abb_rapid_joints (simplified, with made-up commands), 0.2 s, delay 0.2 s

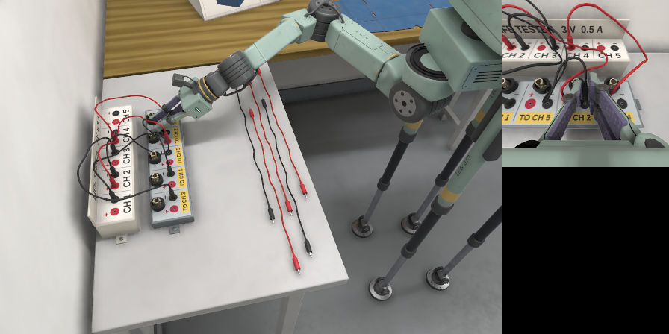R joints 65 95 -83 112 -126 56 55, 880 -51 65, 83 7 -55, 8 -100 0, 10. Torso joints 570. Base. Camera 728 667 772, -7 -61 -79, -99 12 0
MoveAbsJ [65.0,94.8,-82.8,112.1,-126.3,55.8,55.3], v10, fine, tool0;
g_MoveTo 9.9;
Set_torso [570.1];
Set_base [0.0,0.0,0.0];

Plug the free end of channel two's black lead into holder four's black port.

MoveAbsJ [66.7,95.0,-82.2,114.7,-125.5,56.9,55.7], v60, fine, tool0;
g_MoveTo 7.6;
Set_base [-0.1,0.1,0.0];
